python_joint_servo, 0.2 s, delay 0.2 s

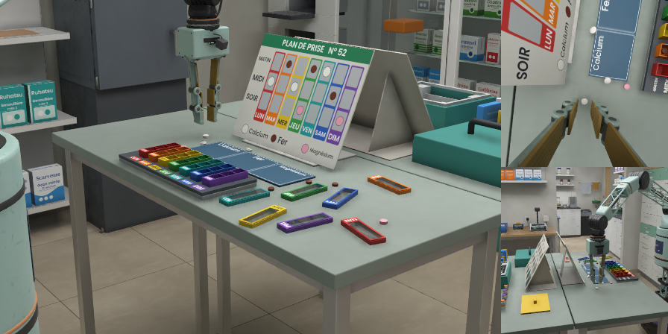R joints -33 67 58 0 55 123, 887 562 68, 0 0 -100, -100 0 0, 32. Torso joints 262. Base. Camera -242 -1112 546, 58 76 -30, 79 -61 -1
arm.servo_j([-0.580, 1.172, 1.012, 0.000, 0.962, 2.151])
arm.gripper.move(0.032)
torso.move(0.262)
base.move(0.000, 0.000, 0.000)

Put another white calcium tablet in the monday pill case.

arm.servo_j([-0.580, 1.192, 1.020, 0.001, 0.929, 2.150])
